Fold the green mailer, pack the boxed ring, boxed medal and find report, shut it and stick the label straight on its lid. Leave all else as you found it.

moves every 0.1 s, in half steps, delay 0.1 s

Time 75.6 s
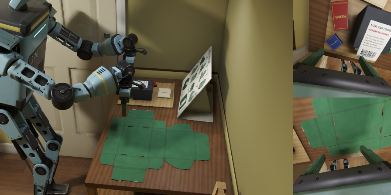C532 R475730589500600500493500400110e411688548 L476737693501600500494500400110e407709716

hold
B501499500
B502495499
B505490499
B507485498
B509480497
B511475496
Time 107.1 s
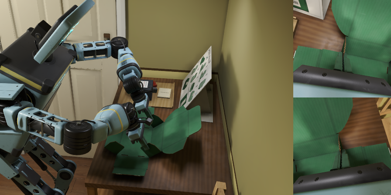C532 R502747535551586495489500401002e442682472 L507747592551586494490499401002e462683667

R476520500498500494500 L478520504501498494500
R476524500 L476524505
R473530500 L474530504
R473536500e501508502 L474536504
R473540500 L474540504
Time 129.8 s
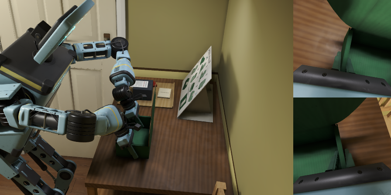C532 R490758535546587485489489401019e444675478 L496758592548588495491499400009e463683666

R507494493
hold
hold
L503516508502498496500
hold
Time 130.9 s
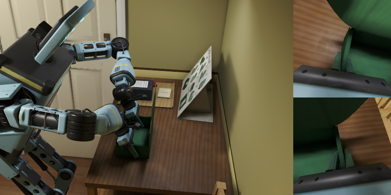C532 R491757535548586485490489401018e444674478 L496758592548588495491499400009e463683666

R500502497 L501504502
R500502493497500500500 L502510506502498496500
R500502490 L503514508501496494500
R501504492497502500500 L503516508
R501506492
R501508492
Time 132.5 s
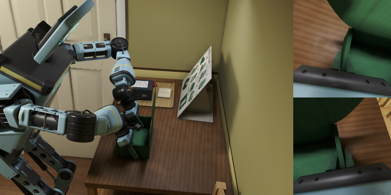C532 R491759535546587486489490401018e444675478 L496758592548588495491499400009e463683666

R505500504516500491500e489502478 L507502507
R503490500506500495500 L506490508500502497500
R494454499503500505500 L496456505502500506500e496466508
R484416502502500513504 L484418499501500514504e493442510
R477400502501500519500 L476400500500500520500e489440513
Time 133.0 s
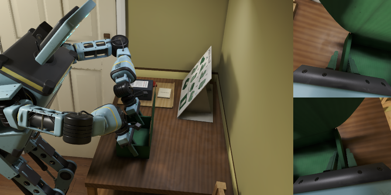C532 R490751536545589495488500401030e441673473 L496751593545589496490501401030e462680668

R478406501502494523500 L476408508502502523521e489448515
R491428484498474524500 L485444533504508519500
R504450468492452523505 L491480563504514512527
R505466459492440523500 L490504586505518511500
R507460458492438523500e486502481 L490500599505520511513e449502583
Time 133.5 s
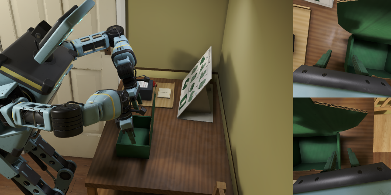C532 R487731531526597500514496401035e435661468 L491736603531595496482501402071e457670676

R506462457492440523500e487500485 L488502610504520512500e441504589
R507462455492438520504e491498491 L486502621504520512500e429512590
R512460459496438515500e494500492 L486500628505520511500e420516584
R516460464501438512500e495502494 L485500629505520511500e417518577
R523462474511438502500e493508487 L485502627505518511500e418518564
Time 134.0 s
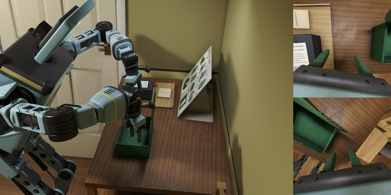C532 R490720519507600505566499425039e431660463 L488735635520598495463503407078e439672701

R530462483521440495500 L486502628505518511500
R535462490529444489500 L486500628504520509500
R535468497534446485500 L486502628505520511500
R534464500537448483500 L488500627507518510500
R532466499536454484500 L487500625507518510500
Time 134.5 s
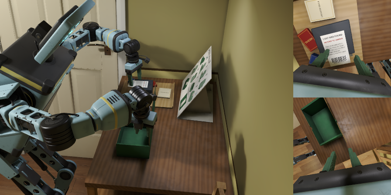C532 R498710516506595532596503471039e429666459 L484736670509599496447502415078e417678715

R520480498522472489500 L486500628505520511500
L485508624504518509500
L490542596505514506500
L496572562503510505500
L498556531
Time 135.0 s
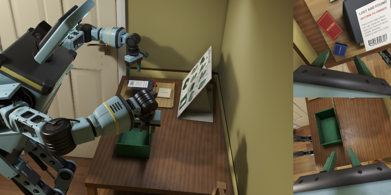C532 R501706516506589545599499489039e430670458 L481742701501600499434500425078e406683719

L499520508503502500500
hold
hold
hold
R501500502
L502500499
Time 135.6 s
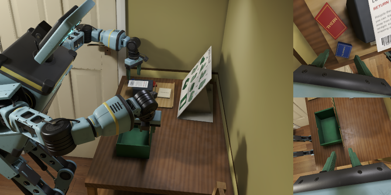C532 R501706516506589545599500488039e430670458 L480746703500600500433500426078e406683720

L503498498
hold
hold
hold
L495524496
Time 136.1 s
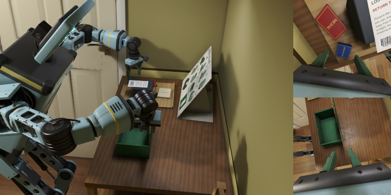C532 R501706516506589545599500488039e430670458 L481746703500600500433500426078e406683719

L493546493
L495550496
L499544498
L498528501
hold
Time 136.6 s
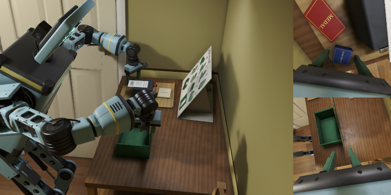C532 R501706516506589545599500488039e430670458 L480757702500600500433500426078e407685719

hold
L500498500500500500467
hold
hold
hold
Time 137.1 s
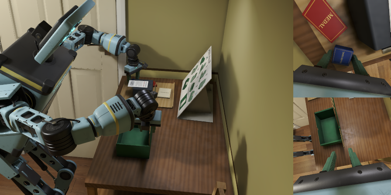C532 R501706516506589545599500488039e430670458 L480757702500600500433500426054e407685719

hold
hold
L500500500500500500494
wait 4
L502444499
L501390494500498500500
L501374477500496500500
L502394452500492503500
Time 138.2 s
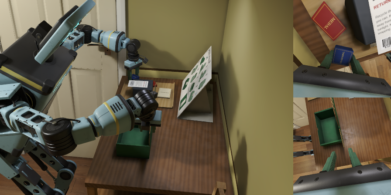C532 R502706516506589545599500488039e430670458 L480745701501600500433501425051e405684720

L507434414500488503500
L509476383501482502500
L507498369500480500500
L506500368499480498500
Re502500499 L508500367497480500500e575474464
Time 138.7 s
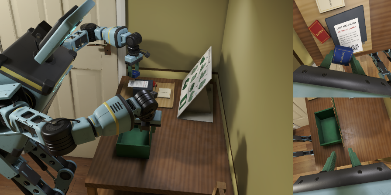C532 R502706516506589545599500488039e430670458 L481730677500600501444501417051e415680716

L508500367498480501500e582470453
L508498367500480500500e586478445
L507502369500480500500e585486437
L509498368499480498500e581484427
L507500369497480500500e580484416
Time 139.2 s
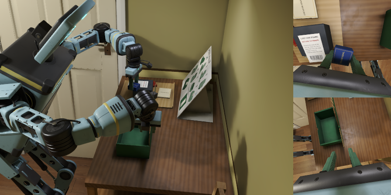C532 R502706516506589545599500488039e430670458 L483730640500600501461501408051e438675702

L509502368498480501500e575484409
L509502368500482500500e571488400
L506506368499486498500e562494394
L507510369499488498500e552496391
L509510368499490498500
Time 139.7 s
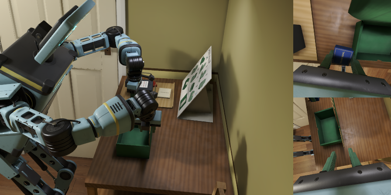C532 R502706516506589545599500488039e430671458 L485731604500600500477500403051e458671676

L507512369499490498500
L507512369500490500500
L509510368500492500500e515508373
L509510368499492498500e505506366
L509510378499492498500e494512379
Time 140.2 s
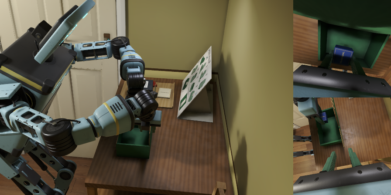C532 R502706516506589545599500488039e430670458 L486734568499600501486501401051e466673641

L506506427499494498500e492508427
L502502476
L504498502
hold
hold
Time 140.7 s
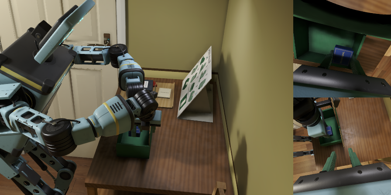C532 R501706516506589545599500488039e430670458 L487736551500600500491500400051e465674624

hold
L502540499
L502580499
L502596499
L503588500e499544496
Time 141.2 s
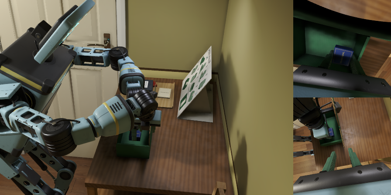C532 R501706516506589545599499488039e430670458 L487741551500600500491500400051e466680623

L500564500e499532496
L500534500e499516498
L500514500
hold
hold
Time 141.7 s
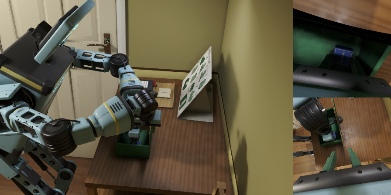C532 R501706516506589545599499488039e430670458 L488758550500600500491500400051e465687622

L500502500500500500500
L500502500500500500511
hold
hold
hold
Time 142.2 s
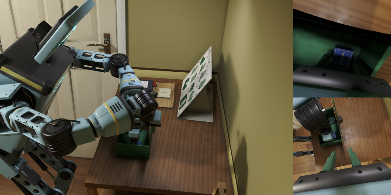C532 R501706516506589545599500488039e430671458 L488759550500600500491500400062e465687622

L500492500
L500456500
L501416502
L501398509e502442516
L501404526500500500503e502444530
L506438570500498500500e504458574
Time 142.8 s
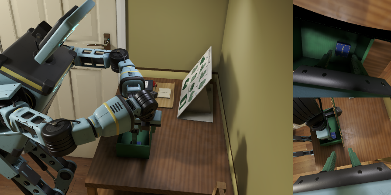C532 R501706516506589545599500488039e430671458 L488744551500600500491500400062e466679624

L510474613501494502503
L512490634501494502500
L509494636501494502503
L510490633500494500500e477488622
L510490633500494500503
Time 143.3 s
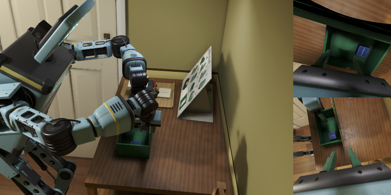C532 R502706516506589545599500488039e430670458 L490734580500600500495500400071e465673652

L510492633501494502500
L514492636501494502500
L515496634501492502500e450504595
L516498632501490502500e447500585
L516498632500490500500e443504578
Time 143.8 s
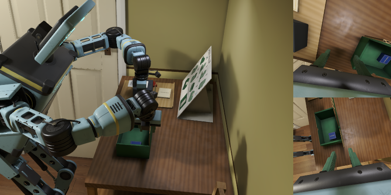C532 R501706516506589545599500488039e430671458 L494732617500600500501500400074e454673682

L517500633500488500500e443510571
L518500632500488500500e446510561
L520502634503490500500e449510552
L520500634503490500500e452508542
L518500632500488500500e457508536
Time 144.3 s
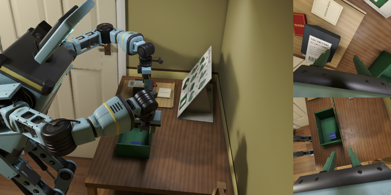C532 R501706516506589545599500488039e430671458 L499732653500600500511500401074e439675701

L518500632500488500500e462508530
L517502630502488499500e471508521
L518510628502488499500e479508515
L516530619503490500500
L509572577
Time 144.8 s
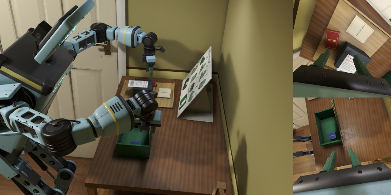C532 R501706516506589545599500488039e430671458 L504733689500600499522499403074e430677708

L505602534502498499500
L501574509
L502526499
hold
hold
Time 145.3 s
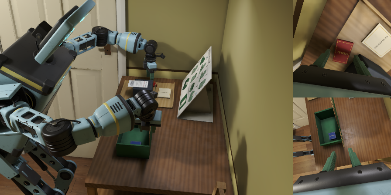C532 R502706516506589545599500488039e430671458 L506749700500600500525500403074e430683708

L495518496500500500495
L490536497
L493542497
L499538498e505504497
L499522498
